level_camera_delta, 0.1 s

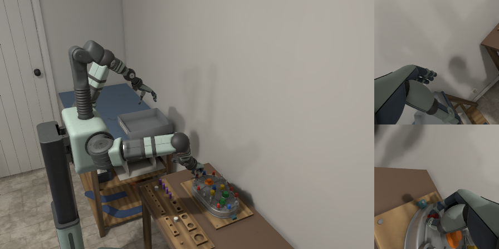R 81 1039 1363, 6 100 5, 68 -8 73, 1, tips 12 29 104, 14 47 105, 6 38 53, -9 36 47. L -214 761 1704, 0 100 0, -89 0 -46, 81, tips 13 10 103, 18 -89 104, 3 -89 105, -11 -90 102. Base. Camera 1108, 1 47 88, 100 -3 0

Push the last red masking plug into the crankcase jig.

R500511498498500501499t501507498i501492497m500500500r500500500 L503501501500500500500 B500500500
